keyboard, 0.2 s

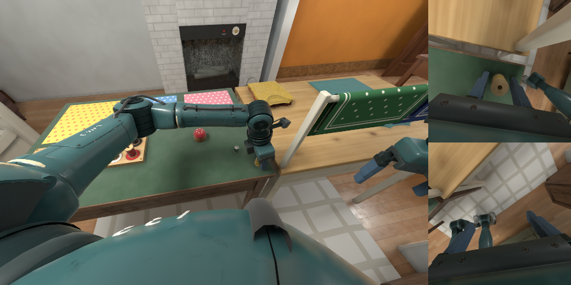R 403 325 165, 0 100 0, 97 0 -26, 110. L 164 442 315, 25 97 4, 17 0 -99, 46. Base. Head 15 48. Camera 1242, 0 74 67, 100 0 0

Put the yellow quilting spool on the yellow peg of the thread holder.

L> x6
